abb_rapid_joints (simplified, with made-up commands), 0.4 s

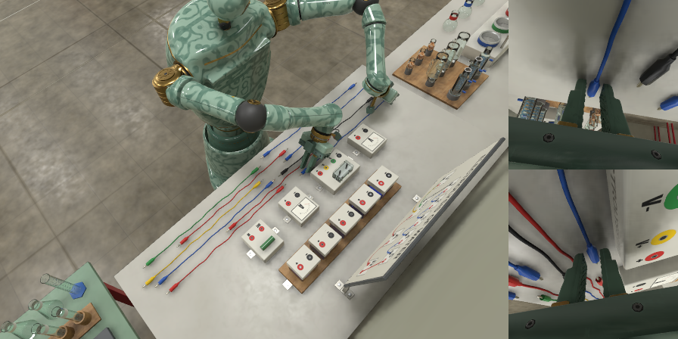R joints 111 -10 -123 70 -121 114 -48, 524 -42 801, 6 -57 -82, 100 -3 9, 18. L joints 116 47 -130 96 -142 104 -71, 535 422 797, 1 58 -81, -100 3 1, 18. Torso joints 207. Base. Camera 935 -526 1854, -44 28 -85, 68 73 -11
T_ROB_R: MoveAbsJ [111.3,-10.4,-123.3,70.4,-120.6,114.4,-48.1], v10, fine, tool0;
T_ROB_R: g_MoveTo 18.0;
T_ROB_L: MoveAbsJ [116.4,47.1,-129.6,96.5,-141.7,103.6,-71.4], v10, fine, tool0;
T_ROB_L: g_MoveTo 18.4;
Set_torso [207.2];
Set_base [0.0,0.0,0.0];

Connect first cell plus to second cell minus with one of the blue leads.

T_ROB_R: MoveAbsJ [110.3,-11.2,-123.8,66.0,-117.8,115.6,-54.4], v50, fine, tool0;
T_ROB_L: MoveAbsJ [116.3,47.0,-129.6,96.4,-141.6,103.5,-71.5], v10, fine, tool0;
Set_base [0.0,-0.1,0.0];
